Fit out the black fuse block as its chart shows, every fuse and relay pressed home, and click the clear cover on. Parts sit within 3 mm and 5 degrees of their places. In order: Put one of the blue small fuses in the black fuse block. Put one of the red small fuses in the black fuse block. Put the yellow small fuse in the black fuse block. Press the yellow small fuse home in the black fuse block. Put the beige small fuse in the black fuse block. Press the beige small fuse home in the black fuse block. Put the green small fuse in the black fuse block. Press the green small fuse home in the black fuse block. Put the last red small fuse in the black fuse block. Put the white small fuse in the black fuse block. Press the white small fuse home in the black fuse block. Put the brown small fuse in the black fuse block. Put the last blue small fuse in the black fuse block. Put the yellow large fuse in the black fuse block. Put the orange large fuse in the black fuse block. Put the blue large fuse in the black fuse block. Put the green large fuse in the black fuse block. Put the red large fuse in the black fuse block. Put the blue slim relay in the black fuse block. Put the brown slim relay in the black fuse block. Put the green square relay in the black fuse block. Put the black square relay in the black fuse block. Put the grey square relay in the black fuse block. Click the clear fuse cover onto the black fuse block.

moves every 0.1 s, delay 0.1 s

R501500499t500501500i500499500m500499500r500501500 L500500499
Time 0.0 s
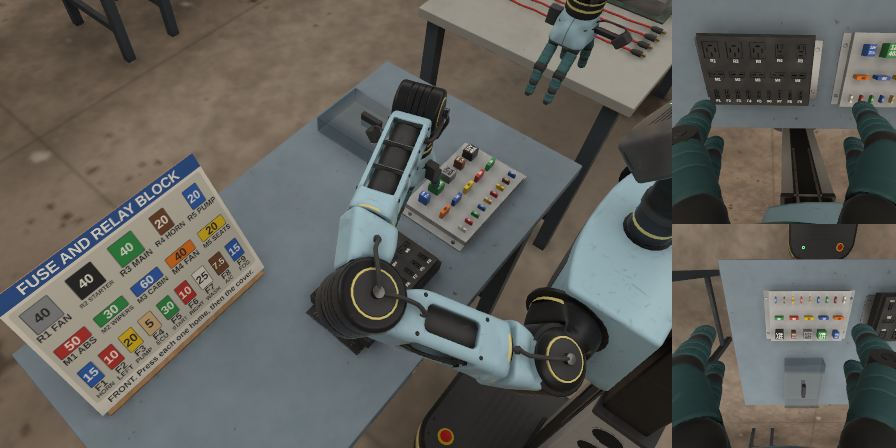C555 R607667452500600500434500425112t519434631i519566631m481566631r481434631e682629443 L535692399500600500566500575112t519566631i519434631m481434631r481566631e513650326

R500499499500495500500t500512500i500488500m500488500r500512500 L498500494
R500499500500487500500 L494500487
R499499500500480500500t500511500i500489500m500489500r500511500 L487499476
R499500500500476500500t500510499i500490499m500490499r500510499 L480499466
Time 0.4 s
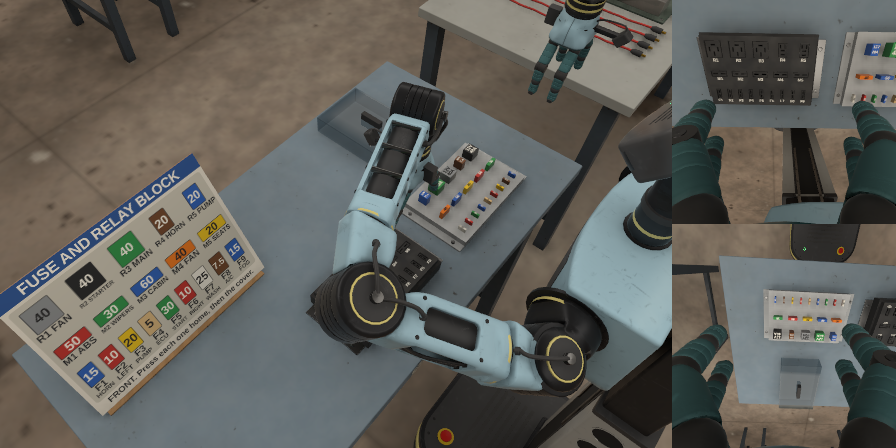C555 R607667453500600500443500418092t519446631i519555632m481555632r481445632e681629444 L533692395500600500566500575112t519566631i519434631m481434631r481566631e512651323

R499500499500475500500t500511500i500490500m500490500r500510500 L476499458
R498499499500475500500t500511500i500489500m500489500r500511500 L474500455
R499499500501475500500t500512500i500489500m500489500r500511500 L476500458
R499500500501475500500t500512500i500489500m500489500r500511500 L480500465
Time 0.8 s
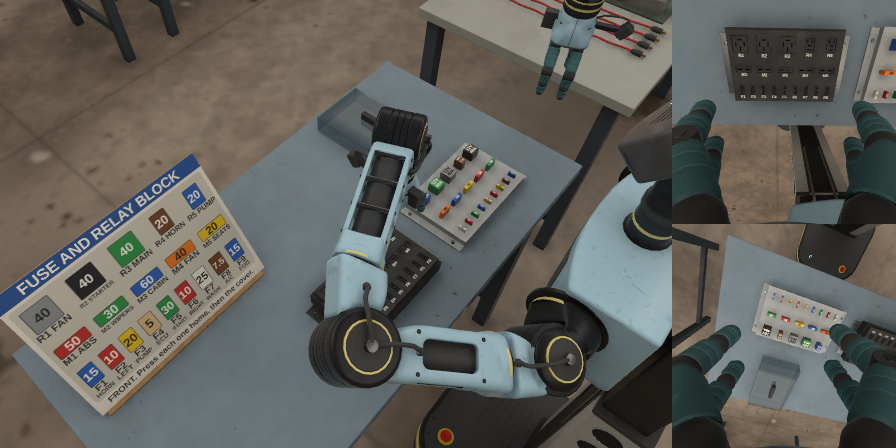C555 R606667453500600500469500405068t519459631i519543631m481543631r481457631e680631447 L525692382500600501566499575112t519566631i519434631m481434631r481566631e511655308

R499500501500475500500t500512500i500489500m500489500r500511500 L487500476
R499500501500475500500t500512500i500489500m500489500r500511500
R499500502500475500500t500512500i500488500m500488500r500512500 L498499495
R500500501500475500500t500505500i500488500m500488500r500512500e497507509
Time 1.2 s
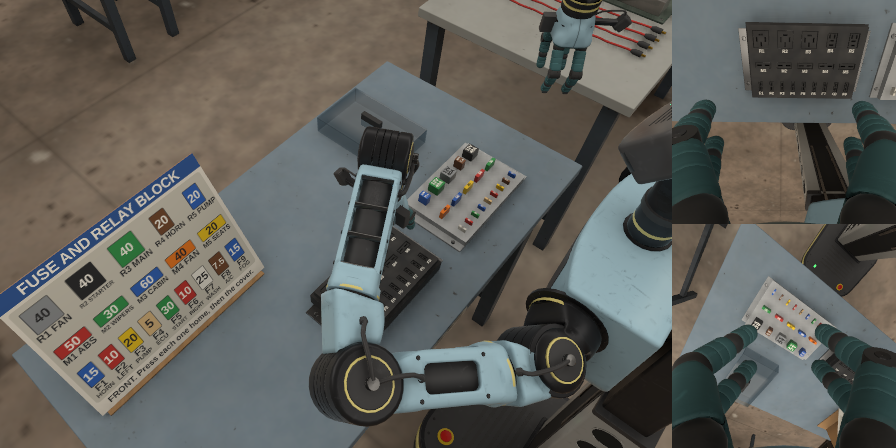C555 R606667453500600500498500400041t519473631i519531632m481531632r481469632e679632449 L522692376500600500566500575112t519566631i519434631m481434631r481566631e511658303

R500500501500480500500t500505500i500494500m500494500r500506500
Ri500494500m500494500r500506500
Rt500505499i500495499m500495499r500505499
Rt500509497i500488496m500488496r500512496
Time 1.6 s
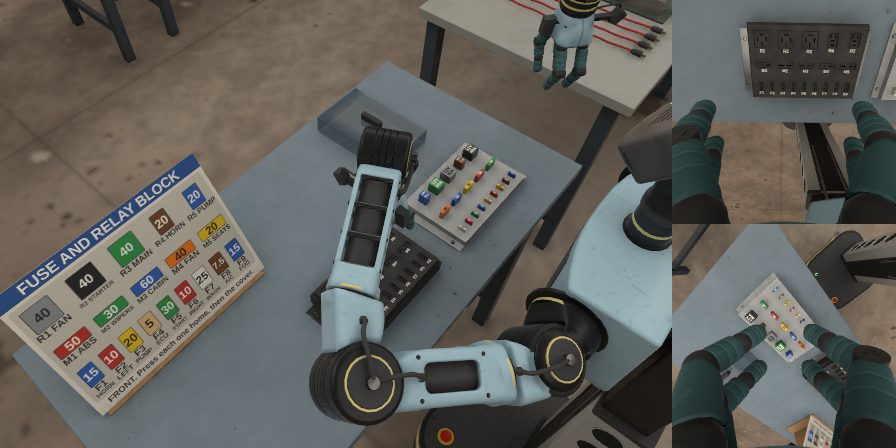C555 R605667454501600500515500401029t519478631i519524632m481524632r481476632e679634451 L522692376500600500566500575112t519566631i519434631m481434631r481566631e511658303

Rt500500499i500499500m500499500r500501500
Rt500498500
Rt500495502
Rt500498501
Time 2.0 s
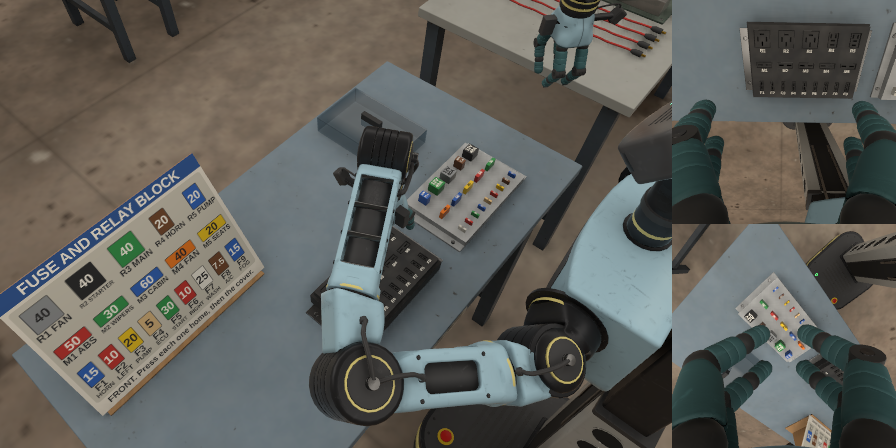C555 R605667454500600500516500401024t519480630i519520631m481520631r481480631e679634451 L522692376500600500566500575112t519566631i519434631m481434631r481566631e511658303

R501499498i500501500m500501500r500499500 Le501497499
R502499498 L501499498
hold
hold
L501500499
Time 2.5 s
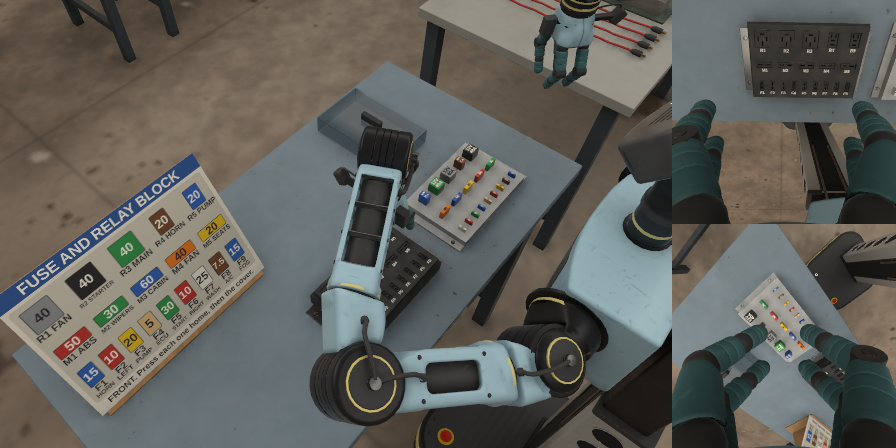C555 R606667453500600500516500401026t519479631i519521631m481521631r481479631e679634451 L522692375500600500566500575112t519566631i519434631m481434631r481566631e512657302

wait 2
B500501500
B500509500
B499522500
B499535500
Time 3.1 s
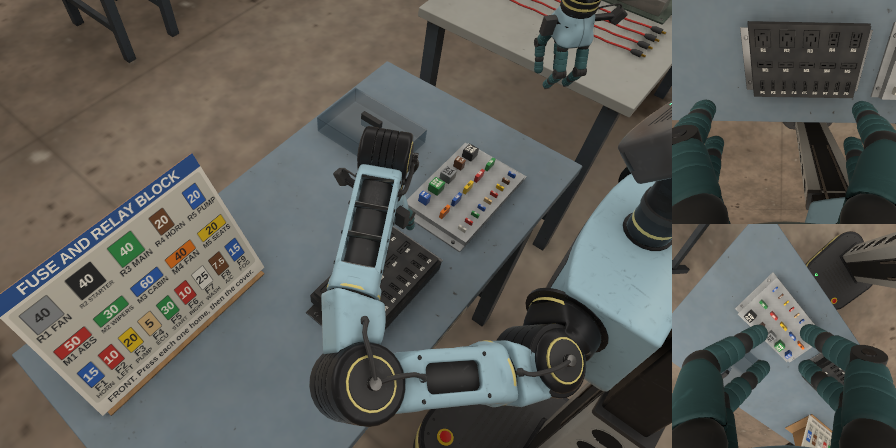C555 R605667453500600500516500401026t519479631i519521631m481521631r481478631e678634450 L522692375500600500566500575112t519566631i519434631m481434631r481566631e511657301

R495497492501499500500 B499546501
B498553501
B498556501
B498554501
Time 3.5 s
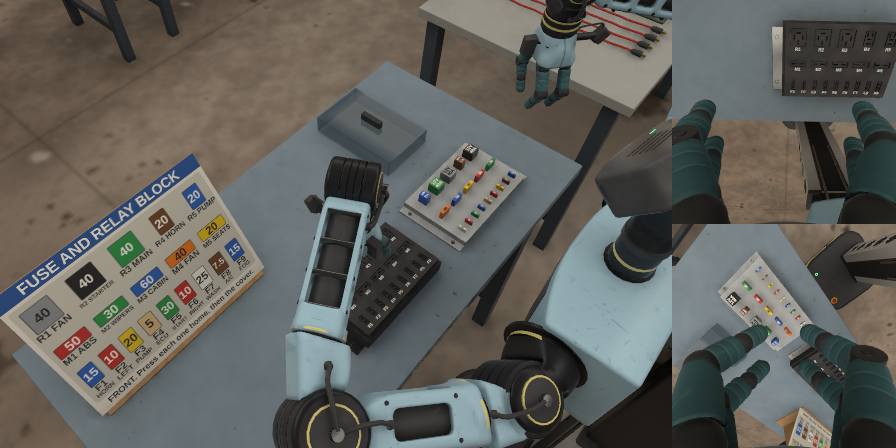C555 R590667435500600500517500401026t519479631i519521631m481521631r481478631e662633430 L507692356500600500565500576112t519566631i519434631m481434631r481566631e495657281

B498548501
B499539500
B500526500
B500512500
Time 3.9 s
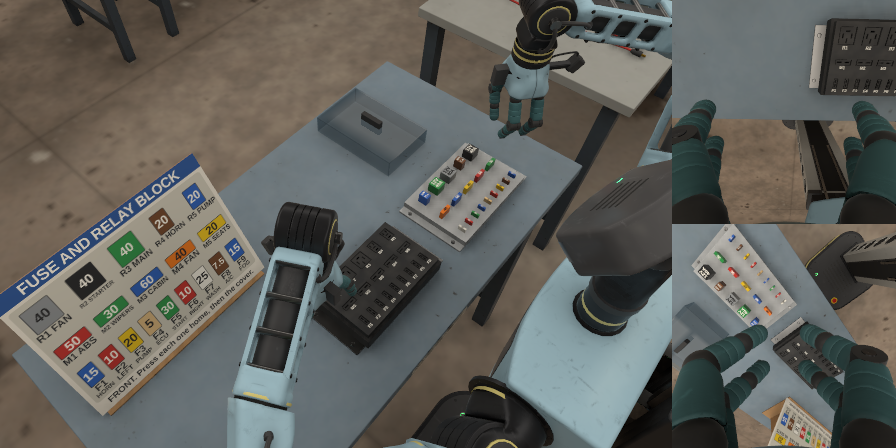C555 R578667420500600500517500401026t519479631i519522631m481522631r481478631e652634419 L495692342500600500565500576112t519566631i519434631m481434631r481566631e485657270

hold
hold
hold
hold
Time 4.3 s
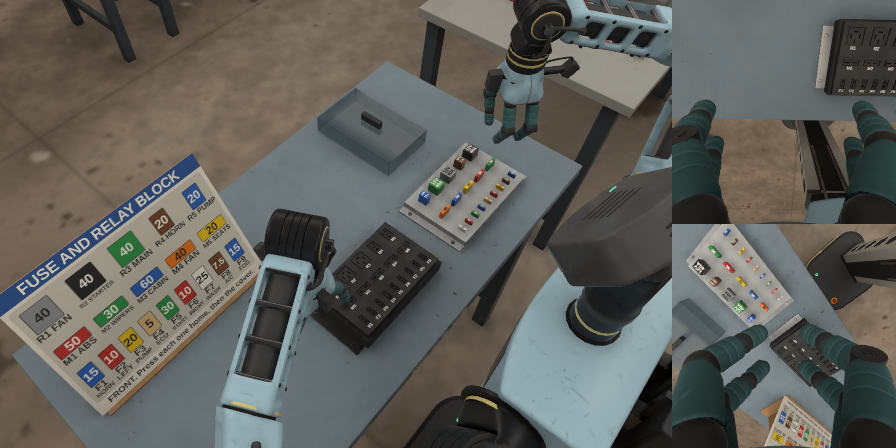C555 R578667420500600500517500401026t519479631i519522631m481522631r481478631e651634417 L494692341500600500565500576112t519566631i519434631m481434631r481566631e483657268

R498499496
hold
hold
hold
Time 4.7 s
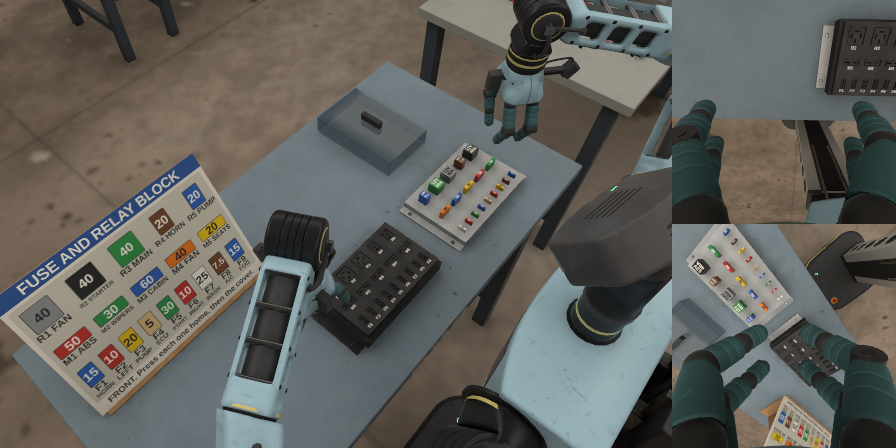C555 R577667418500600500517500401026t519479631i519522631m481522631r481478631e650634417 L493692340500600500565500576112t519566631i519434631m481434631r481566631e483657267

hold
R503500502
R507502508501501501500e507503499
R513505517501502502500e514507498
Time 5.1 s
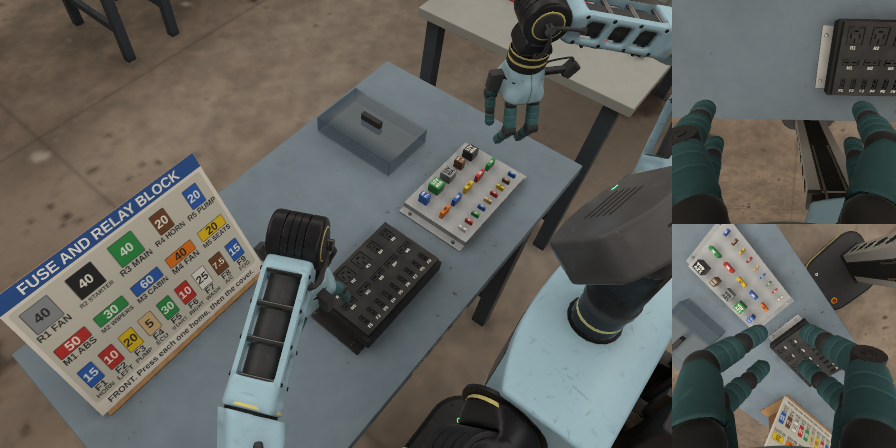C555 R577667419500600500517500401026t519479631i519522631m481522631r481478631e651634417 L494692341500600500565500576112t519566631i519434631m481434631r481566631e483657268

R521509526501502503500e520511497
R528514533501501504500e526517497
R532520537501500504500e529522497
R535527538500498504500e531528498
